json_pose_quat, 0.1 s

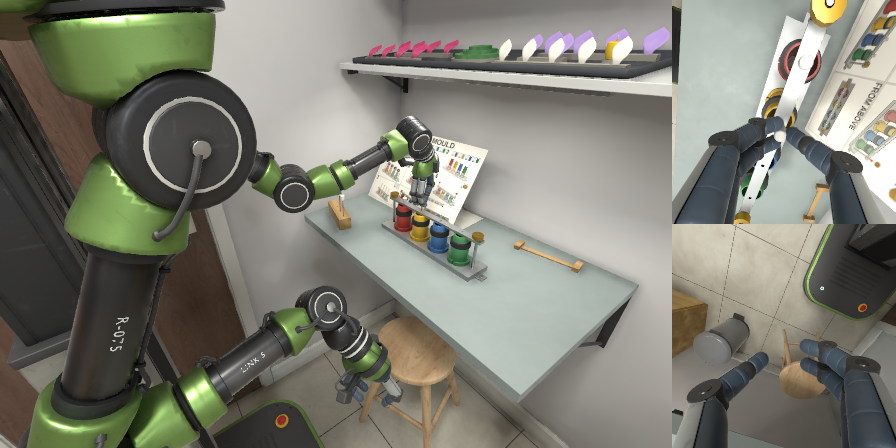R 272 -271 860, 10 -3 -99, -47 88 -8, 34, tips 0 -26 146, 12 25 146, -12 25 147. L 729 57 1009, 2 0 -100, 97 25 1, 2, tips 0 10 145, 12 -9 146, -12 -10 146. Base. Camera 51 -568 1484, 43 74 -52, 84 -54 -8
{"right": {"position": [0.272, -0.271, 0.860], "rotation": [0.045, -0.245, 0.968, -0.028], "gripper": 0.034, "thumb": [0.000, -0.026, 0.146], "index": [0.012, 0.025, 0.146], "middle": [-0.012, 0.025, 0.147]}, "left": {"position": [0.729, 0.057, 1.009], "rotation": [0.007, 0.611, 0.792, 0.003], "gripper": 0.002, "thumb": [0.000, 0.010, 0.145], "index": [0.012, -0.009, 0.146], "middle": [-0.012, -0.010, 0.146]}, "base": [0.000, 0.000, 0.000]}

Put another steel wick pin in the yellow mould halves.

{"right": {"index": [0.012, 0.026, 0.146]}, "left": {"position": [0.728, 0.056, 1.008], "gripper": 0.000, "thumb": [0.000, 0.003, 0.142], "index": [0.012, -0.005, 0.144], "middle": [-0.012, -0.004, 0.144]}}
